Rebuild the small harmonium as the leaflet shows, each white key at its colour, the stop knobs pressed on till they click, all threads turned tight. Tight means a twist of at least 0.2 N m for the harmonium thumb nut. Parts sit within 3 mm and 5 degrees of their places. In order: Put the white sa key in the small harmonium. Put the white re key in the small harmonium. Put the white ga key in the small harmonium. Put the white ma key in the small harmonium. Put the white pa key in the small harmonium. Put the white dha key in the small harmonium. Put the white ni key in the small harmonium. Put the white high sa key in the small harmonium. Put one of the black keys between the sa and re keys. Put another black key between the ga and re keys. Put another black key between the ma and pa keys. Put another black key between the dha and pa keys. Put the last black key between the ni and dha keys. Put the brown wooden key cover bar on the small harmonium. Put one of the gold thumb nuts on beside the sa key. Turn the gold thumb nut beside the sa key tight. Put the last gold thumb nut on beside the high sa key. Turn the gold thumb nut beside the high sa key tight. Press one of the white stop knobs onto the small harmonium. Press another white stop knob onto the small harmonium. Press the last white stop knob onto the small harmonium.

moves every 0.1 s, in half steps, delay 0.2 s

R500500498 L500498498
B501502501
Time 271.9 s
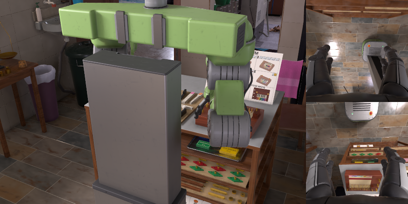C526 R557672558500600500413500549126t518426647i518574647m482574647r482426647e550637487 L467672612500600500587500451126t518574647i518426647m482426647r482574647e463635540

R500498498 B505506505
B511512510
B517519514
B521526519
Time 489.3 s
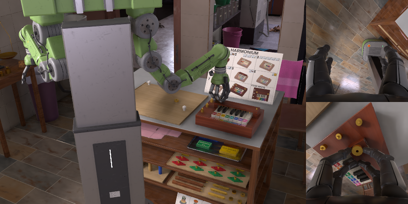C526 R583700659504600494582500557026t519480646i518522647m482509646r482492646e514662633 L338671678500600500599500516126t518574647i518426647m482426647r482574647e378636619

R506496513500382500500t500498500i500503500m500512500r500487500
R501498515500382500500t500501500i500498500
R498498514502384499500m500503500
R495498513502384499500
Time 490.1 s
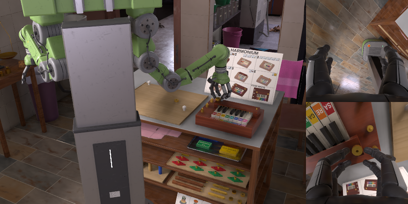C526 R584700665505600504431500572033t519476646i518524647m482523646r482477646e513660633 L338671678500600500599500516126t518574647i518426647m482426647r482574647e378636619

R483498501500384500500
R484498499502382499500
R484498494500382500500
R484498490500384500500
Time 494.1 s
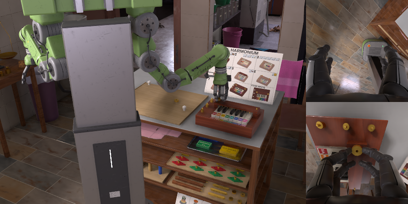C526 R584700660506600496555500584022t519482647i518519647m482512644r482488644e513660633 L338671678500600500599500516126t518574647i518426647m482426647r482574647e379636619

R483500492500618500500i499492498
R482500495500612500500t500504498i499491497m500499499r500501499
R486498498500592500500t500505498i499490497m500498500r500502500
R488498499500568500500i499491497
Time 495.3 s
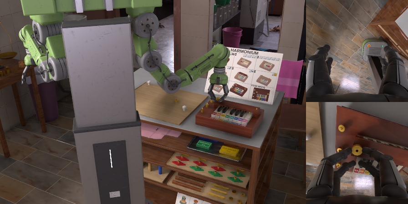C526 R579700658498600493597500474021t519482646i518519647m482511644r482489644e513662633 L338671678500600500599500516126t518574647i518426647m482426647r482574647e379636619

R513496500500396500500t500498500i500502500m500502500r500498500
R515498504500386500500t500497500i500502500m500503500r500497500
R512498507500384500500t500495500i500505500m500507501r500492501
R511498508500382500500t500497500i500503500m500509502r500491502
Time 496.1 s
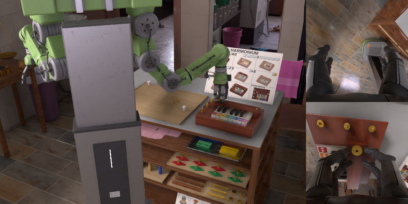C526 R585700661506600497532500595032t519476647i518525647m482521645r482479645e513660633 L338671678500600500599500516126t518574647i518426647m482426647r482574647e379636619

R495498513502382499500m500502501
R491498513500384500500
R487498510500384500500
R486500507500384500500
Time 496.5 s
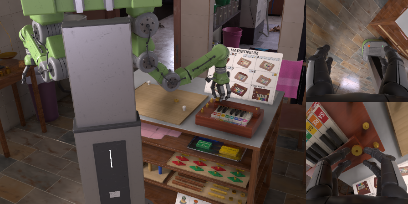C526 R584700664506600504449500586032t519476647i518524647m482523646r482476647e513659633 L338671678500600500599500516126t518574647i518426647m482426647r482574647e379636619

R485498505500382500500
R483498501500382500500
R484498499500384500500
R482500495500384500500
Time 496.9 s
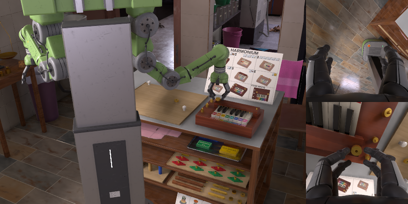C526 R581700667501600507401500516032t519476647i518524647m482524647r482476647e512657632 L338671678500600500599500516126t518574647i518426647m482426647r482574647e379636619

R483498492500382500500
R485500487500382500500
R489500485500388500500
R493500486500408500500
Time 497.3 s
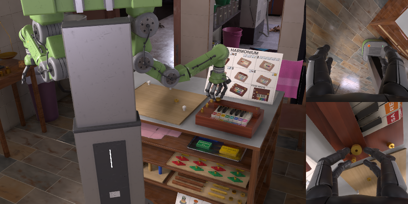C526 R578700666496600505424500435032t519476647i518524647m482524647r482476647e511653632 L338671678500600500599500516126t518574647i518426647m482426647r482574647e379636619

R495500489500432500500
R497500493500462500500
hold
hold
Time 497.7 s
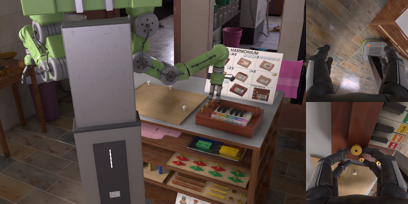C526 R576700663493600502475500403032t519476647i518524647m482524647r482476647e511650632 L338671678500600500599500516126t518574647i518426647m482426647r482574647e379636619

hold
Rt500505500i500495500m500495500r500505500
R502498499500502500500
Rt500505500i500495500m500495500r500505500
R499498498500506500500t500502499i500497499m500497499r500503499
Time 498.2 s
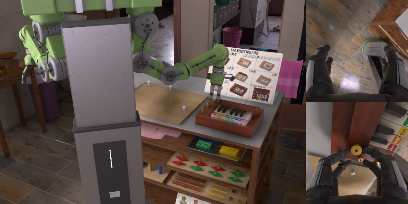C526 R576700663493600501477500403030t519477647i518523647m482523647r482477647e511650632 L338671678500600500599500516126t518574647i518426647m482426647r482574647e379636619

R498498501500526500500t500507497i500489496m500490496r500510496
R502500504500550500500t500513494i500481492m500482492r500518492
R506498508502580499500t500516494i500479491m500481492r500519492e502508499
R509498509502604499500
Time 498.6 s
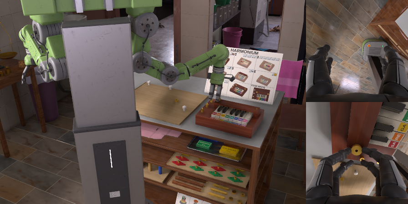C526 R576700664493600502464499407022t519481646i518518646m482514644r482486644e511650632 L338671678500600500599500516126t518574647i518426647m482426647r482574647e379636619

R511498508500616500500t500516494i500478491m500491497r500509497
R513498505500618500500t500515495i500480493m500493498r500507498
R516498501500618500500t500513495i500482493m500494498r500505498
R514498498500618500500t500512496i500484494m500496499r500504499
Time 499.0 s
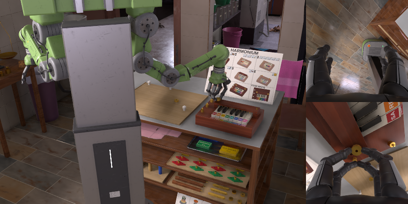C526 R579701666497600506409500458020t519482646i518517646m482506642r482494642e511653632 L338671678500600500599500516126t518574647i518426647m482426647r482574647e379636619

R515498495500616500500t500510496i500486495m500499499r500502499
R514498491500616500500t500509497i500488496m500501500r500499500
R512498488500618500500t500508498i500490497m500502501r500498501
R510498484500618500500t500507498i500491497m500502501r500498501
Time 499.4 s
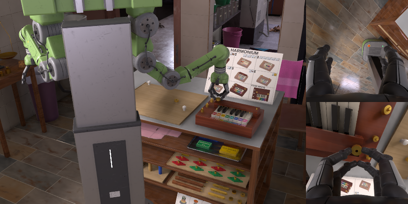C526 R583701666503600506409500541020t518482646i518518646m482507642r482494642e512656633 L338671678500600500599500516126t518574647i518426647m482426647r482574647e379636619

R507500481500618500500m500502501r500498501
R503500483500618500500t500506498i500492497m500502501r500498501
R498500481500618500500t500505498i500492498m500503501r500497501
R496498482500616500500t500504498i500493498m500503501r500497501
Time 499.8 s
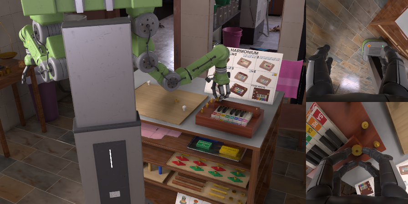C526 R585701663506600502473500596021t518482646i518519646m482509643r482492643e513659633 L338671678500600500599500516126t518574647i518426647m482426647r482574647e379636619

R494498483500616500500r500497501
R490500485500616500500
R487500486500618500500t501507498i499490497m500498499r500502499
R483498488500618500500t501509497i499487496m500495498r500505498
